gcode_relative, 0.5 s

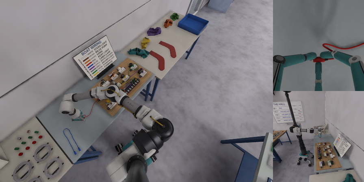R 531 226 62, 0 5 -100, -8 -100 -5, 12, tips 0 -12 201, 10 5 200, -13 7 201. Base. Camera 34 -40 1099, 38 -27 -89, -59 -81 0

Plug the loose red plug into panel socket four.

G91 G1 X-1.6 Y4.3 Z-43.0 A0.1 B-0.4 C-0.4 S0.0
